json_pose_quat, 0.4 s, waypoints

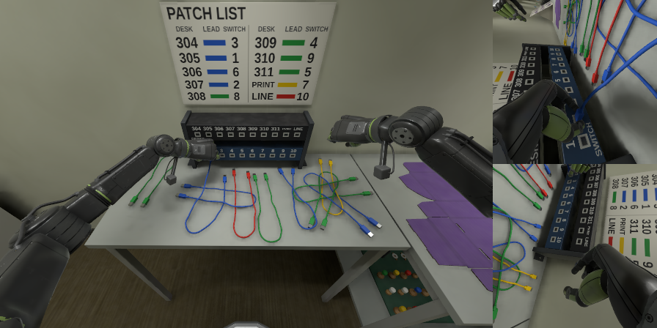R 592 -304 1010, 62 -33 -71, 47 88 0, 15, tips 15 25 125, 15 67 126, 6 43 74, -10 40 66, -22 39 60. L 673 139 882, 70 -4 -71, 2 100 -4, 9, tips 15 -29 124, 16 -63 125, 6 -44 65, -10 -42 58, -22 -41 53. Base. Head 0 42. Camera 107 -1 1350, 75 0 -67, 0 -100 0
{"right": {"position": [0.592, -0.304, 1.010], "rotation": [0.370, 0.222, 0.897, -0.092], "gripper": 0.015, "thumb": [0.015, 0.025, 0.125], "index": [0.015, 0.067, 0.126], "middle": [0.006, 0.043, 0.074], "ring": [-0.010, 0.040, 0.066], "little": [-0.022, 0.039, 0.060]}, "left": {"position": [0.673, 0.139, 0.882], "rotation": [0.380, -0.001, 0.925, -0.023], "gripper": 0.009, "thumb": [0.015, -0.029, 0.124], "index": [0.016, -0.063, 0.125], "middle": [0.006, -0.044, 0.065], "ring": [-0.010, -0.042, 0.058], "little": [-0.022, -0.041, 0.053]}, "base": [0.000, 0.000, 0.000], "head": [0.000, 0.726]}

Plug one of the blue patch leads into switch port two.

{"right": {"position": [0.592, -0.303, 1.011], "thumb": [0.015, 0.026, 0.125], "index": [0.015, 0.068, 0.126], "middle": [0.006, 0.043, 0.075], "ring": [-0.010, 0.040, 0.067], "little": [-0.021, 0.039, 0.060]}, "left": {"position": [0.664, 0.139, 0.883], "rotation": [0.400, 0.003, 0.916, -0.015], "gripper": 0.010, "index": [0.016, -0.064, 0.125], "middle": [0.007, -0.044, 0.073], "ring": [-0.010, -0.041, 0.063], "little": [-0.021, -0.040, 0.058]}}
